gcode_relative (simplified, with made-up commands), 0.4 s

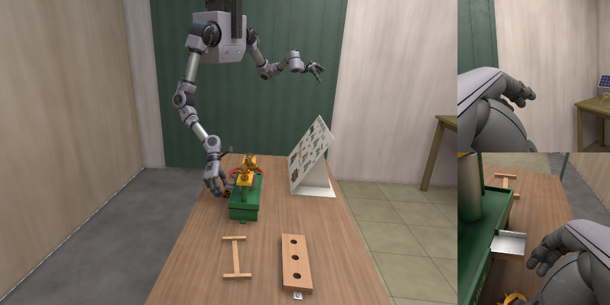R 367 -518 836, 42 8 -90, 17 -98 -1, 40, tips 18 20 124, 23 76 125, 5 76 125, -11 40 66, -27 38 59. L 449 495 1250, 60 47 -65, 13 -86 -50, 96, tips 15 12 123, 26 -105 124, 5 -106 125, -16 -106 122, -40 -102 103. Base. Camera 985 -1386 1429, -52 77 -36, 83 56 0

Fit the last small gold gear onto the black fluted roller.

T1 G91 G1 X-24.7 Y6.7 Z7.7 A0.0 B0.0 C0.0 S46.8
T1 M100 (thumb) -2.8 -2.2 0.7
